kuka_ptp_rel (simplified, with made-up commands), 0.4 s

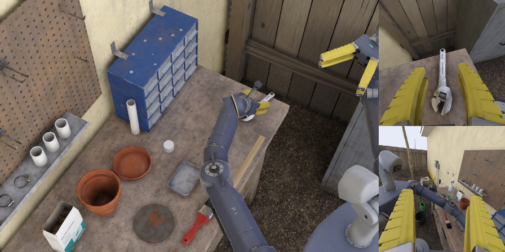R joints 71 42 3 116 -77 96 -25, 357 -231 636, -4 100 -9, 100 4 -1, 110. L joints 75 -12 -90 43 -86 43 -49, 706 -322 65, 16 -74 -65, -98 -21 0, 69. Camera -100 643 1757, 44 -33 -84, -61 -79 0

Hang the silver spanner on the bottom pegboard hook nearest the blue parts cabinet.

L: PTP_REL {A1 -1.06, A2 -1.52, A3 1.01, A4 -3.78, A5 1.30, A6 1.33, A7 -4.56}
L: GRIP(46.5)
